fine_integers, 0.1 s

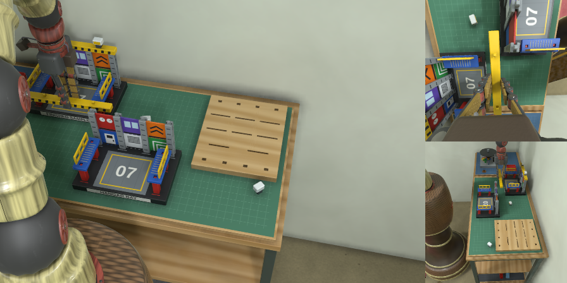R 589 186 152, 1 0 -100, -100 3 -1, 21. Base. Camera -283 -338 1094, 64 10 -76, 16 -99 1
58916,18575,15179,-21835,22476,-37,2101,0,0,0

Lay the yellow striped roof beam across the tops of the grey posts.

57938,14653,19109,-21882,22543,1,1000,6,4,1
